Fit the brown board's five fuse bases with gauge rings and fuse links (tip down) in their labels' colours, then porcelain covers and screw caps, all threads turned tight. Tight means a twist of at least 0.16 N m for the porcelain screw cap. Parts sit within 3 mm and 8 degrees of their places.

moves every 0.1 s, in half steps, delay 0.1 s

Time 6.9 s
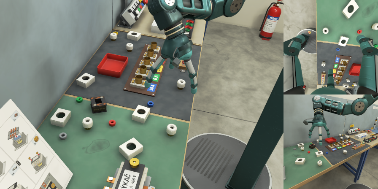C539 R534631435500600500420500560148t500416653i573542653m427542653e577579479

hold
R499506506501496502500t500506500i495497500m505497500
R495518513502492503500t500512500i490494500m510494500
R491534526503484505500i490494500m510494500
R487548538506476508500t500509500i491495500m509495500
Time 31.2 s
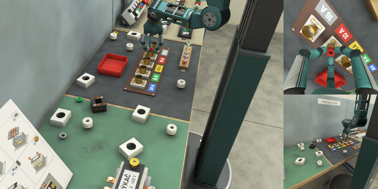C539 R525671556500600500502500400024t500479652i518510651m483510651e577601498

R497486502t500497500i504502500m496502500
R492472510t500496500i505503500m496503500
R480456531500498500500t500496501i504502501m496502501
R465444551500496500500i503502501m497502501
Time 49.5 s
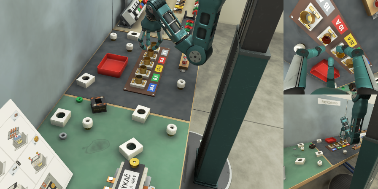C539 R522663555500600500510500401035t500474653i522513652m478513652e567642506

R512490609
R512492609
R510494610
R512496609
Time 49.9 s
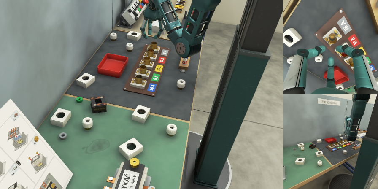C539 R525661579500600499511499401036t500474653i523513652m478513652e558640520

R511500604
R508506589
R505512567
R503518539
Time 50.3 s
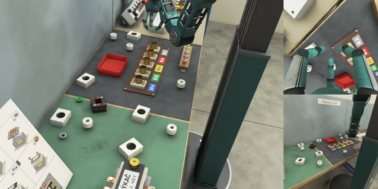C539 R527662600500600499511499401036t500474653i523513652m478513652e555637532

R499520513
R500514500
hold
R500500500500500500500
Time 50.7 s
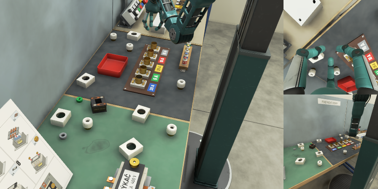C539 R528665603500600500511500401036t500474653i523513652m478513652e555637532

hold
hold
B495500504
B485500511
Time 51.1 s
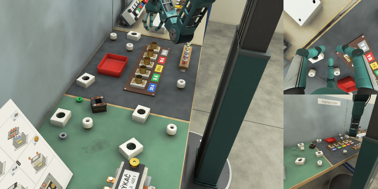C539 R528665604500600500511500401036t500474653i523513652m478513652e556637532

B474500519
B465499526
R505496497 B456499533
B448498537
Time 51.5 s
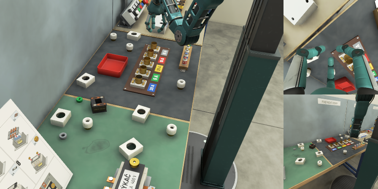C539 R533665597500600500517500401036t500474653i523513652m478513652e567637527

B442498541
R503500501500498500500 B438497544
R503500501 B434497547
B433497547
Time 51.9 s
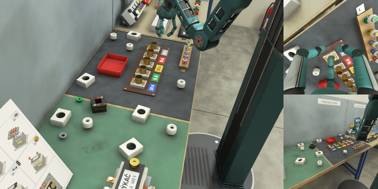C539 R546665584500600500531500405036t500474653i523513652m478513652e591637519

B434497546
B436497545
B440497543
B446498538
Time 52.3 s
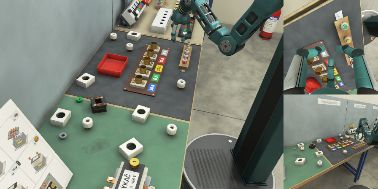C539 R564665573500600500544500410036t500474653i523513652m478513652e616637515

B452498533
B459499528
B469499522
B479499514
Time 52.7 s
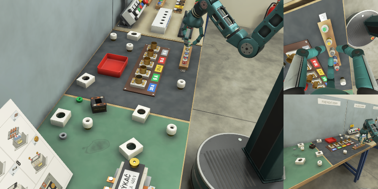C539 R577665567500600500553500415036t500474653i523513652m478513652e632637514

R496502501 B490499507
R496502501 B501500505
B512500512
B523500524
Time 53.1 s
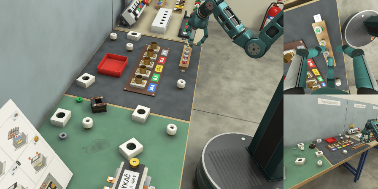C539 R578665566500600500555500416036t500474653i523513652m478513652e633637514

B534501537
R495502496 B543502548
B551502555
B557503559
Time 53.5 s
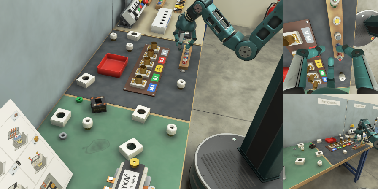C539 R556665549500600499564500423036t500474653i523513652m478513652e614637503

R498500497 B562504566
B565504568
B566504567
B564504566
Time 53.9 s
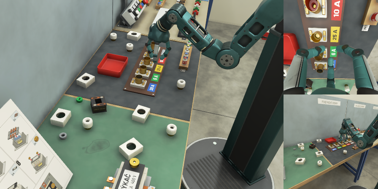C539 R522665516500600500577500437036t500474653i523513652m478513652e588637481

B560504563
B555504556
B548503548
B539502537
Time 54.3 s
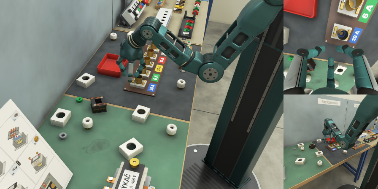C539 R497665478500600500588500453036t500474653i523513652m478513652e569637458

R502498503 B529502527
B518501518
R505498507 B507501506
hold
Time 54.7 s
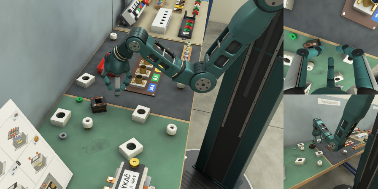C539 R488666461501600500591500459036t500474653i523513652m478513652e564637449

hold
hold
hold
hold
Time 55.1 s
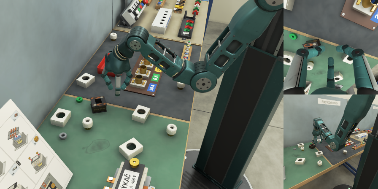C539 R489665463500600500591500459036t500474653i523513652m478513652e564637449

hold
hold
hold
R493492500 B500500500
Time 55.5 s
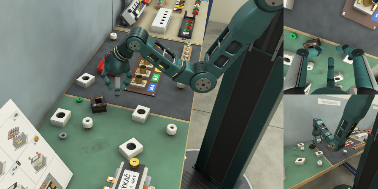C539 R489665462500600500591500459036t500474653i523513652m478513652e564637449

R480484502
R453488503
R430496507
R412504510
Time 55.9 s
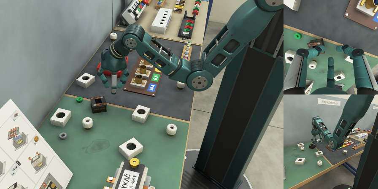C539 R482663463500600500591500459036t500474653i523513652m478513652e555633450

R406512509
R409518509
R418522508
R436526505
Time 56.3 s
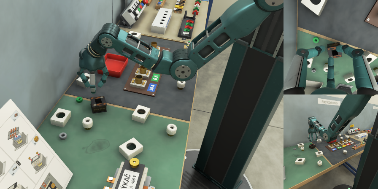C539 R462666465501600500591499459036t500474653i523513652m478513652e540622452

R453530503
R475526503
R493520500
hold
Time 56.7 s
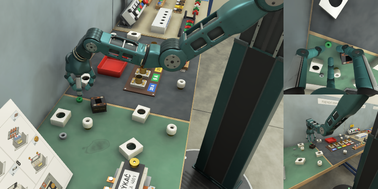C539 R454672465501600500591499459036t500474653i523513652m478513652e535618452

hold
R500500500
hold
R500502500
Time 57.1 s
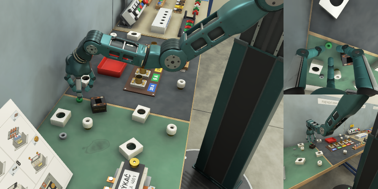C539 R454673465500600500591500459036t500474653i523513652m478513652e535618452

R494508502
R491516504501498502500
R491526504
R494534502
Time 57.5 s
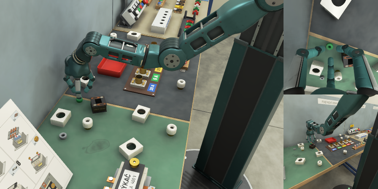C539 R452675466500600500592500460036t500474653i523513652m478513652e534617452

R498532501
R500526500
R502518499
R500510500
